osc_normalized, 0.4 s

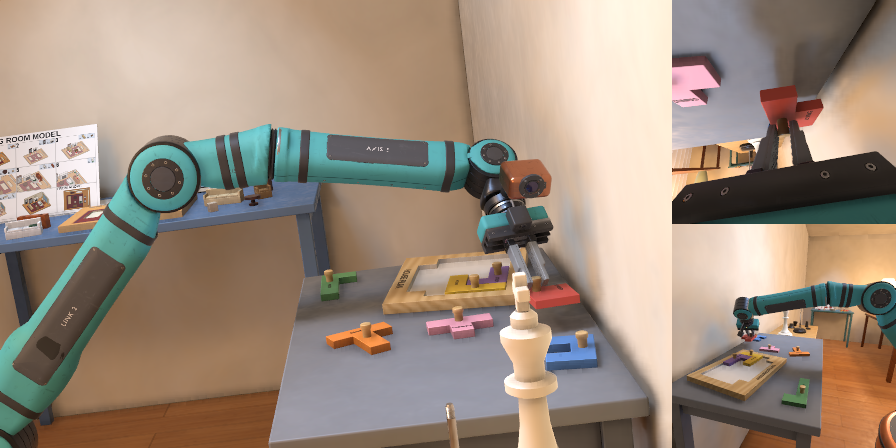R 1036 -90 78, 18 -69 -70, 97 25 0, 17. Camera 838 -1737 551, -6 98 -20, 99 3 -14

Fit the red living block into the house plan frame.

[0.007, 0.219, 0.025, 0.006, -0.005, 0.488, 1.00]
